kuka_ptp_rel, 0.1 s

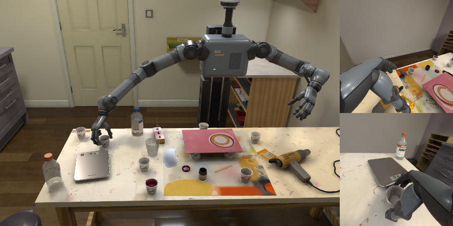R joints -6 66 3 55 98 -36 -1, 429 -742 805, 29 31 -91, 73 -68 0, 70, tips 17 3 123, 27 90 124, 6 90 125, -13 40 66. L joints 13 68 -4 116 91 -59 33, 558 245 1054, -10 -61 -79, -99 16 0, 96, tips 17 13 122, 29 -106 123, 6 -107 125, -18 -107 121. Torso joints 677. Base. Camera 1731 -465 1683, -88 6 -48, 6 100 1

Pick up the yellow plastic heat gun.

R: PTP_REL {A1 -0.71, A2 0.53, A3 0.21, A4 0.92, A5 -0.03, A6 0.03, A7 0.83}
R: GRIP(69.6)
